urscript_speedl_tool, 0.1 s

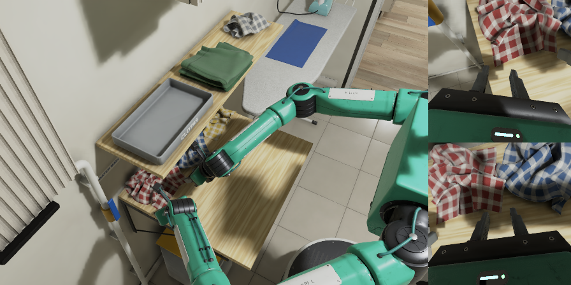R -92 1064 724, -49 81 32, 55 0 84, 40. L -171 1064 582, -34 82 47, 81 0 58, 40. Base. Camera 1110, -1 77 64, 100 1 0

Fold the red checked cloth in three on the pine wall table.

speedl(in_tool([0.020, -0.010, 0.028, -0.07, 0.15, -0.03]), a=5) # right
rq_move(162) # right
speedl(in_tool([0.039, -0.010, 0.044, -0.05, 0.14, -0.03]), a=5) # left
rq_move(162) # left
set_base([0.000, 0.000, 0.00])
